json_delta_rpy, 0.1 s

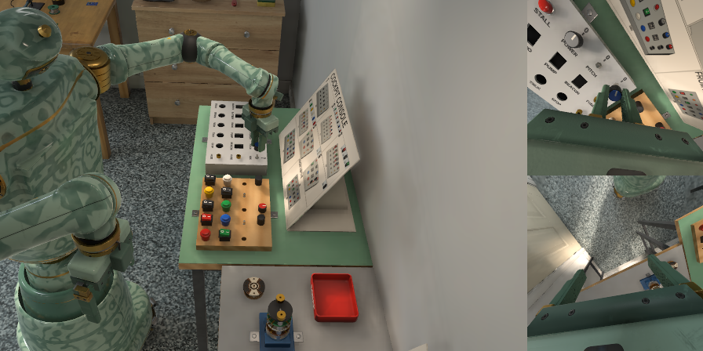R 424 -308 259, 0 0 -100, 0 100 0, 110. L 507 371 72, -1 1 -100, 82 -58 -1, 22. Base. Camera 763 -707 969, -15 72 -68, 96 26 5

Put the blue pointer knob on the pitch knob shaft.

{"left": {"position": {"x": -3.5, "y": 12.3, "z": -0.8}, "rotation": {"roll": -0.1, "pitch": 0.3, "yaw": -8.7}, "grip": 0.00}}
